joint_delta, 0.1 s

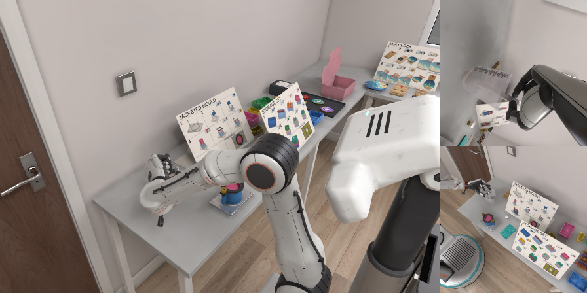R joints -8 14 119 -119 64 37, 655 -161 146, 5 -94 -34, 100 6 0, 0, tips 24 50 155, 26 80 157, 9 64 89, -14 61 80, -32 60 72. Torso joints 368. Base. Camera -30 474 879, 50 -66 -56, -80 -61 1

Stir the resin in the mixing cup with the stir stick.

R501524466508497489499t500511495i502489494m500500500r500500500l500500500
